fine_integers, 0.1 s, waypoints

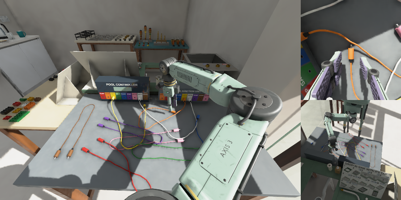R 757 -115 52, -8 -17 -98, -91 43 0, 39. Base. Camera 242 2 515, 77 2 -63, 2 -100 0
75703,-11467,5221,15970,-25149,1547,3918,0,0,0

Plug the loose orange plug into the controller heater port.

75696,-11469,3375,16002,-25144,1560,2668,20,-2,2
